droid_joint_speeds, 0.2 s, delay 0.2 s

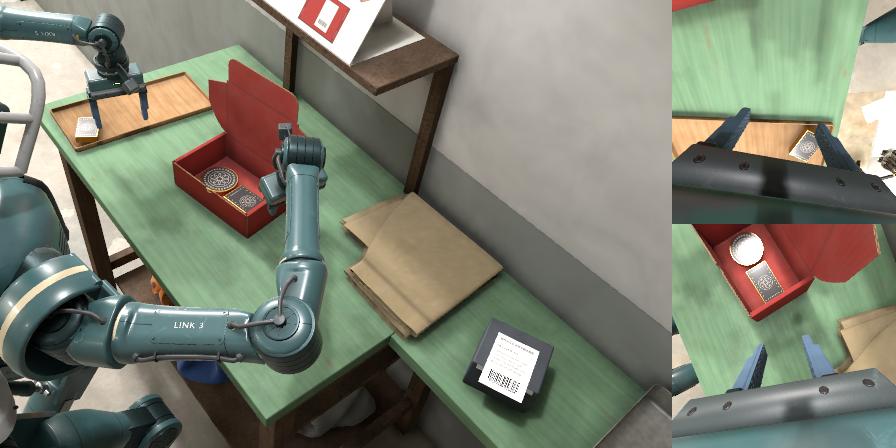R joints 111 56 -94 101 -72 77 -28, 496 -209 950, 23 34 -91, 94 -31 12, 50. L joints 118 54 -112 103 -74 88 -66, 451 268 889, 0 0 -100, -93 37 0, 90. Torso joints 241. Base. Camera -112 -774 1780, 56 41 -72, 67 -73 11

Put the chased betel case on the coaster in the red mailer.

[0.00, 0.00, 0.00, 0.00, 0.00, 0.00, 0.00, 0.55, -0.04, 0.47, -0.01, 0.05, -0.20, 0.09, -0.83, 0.18, 0.000, 0.000, 0.000, 0.00]
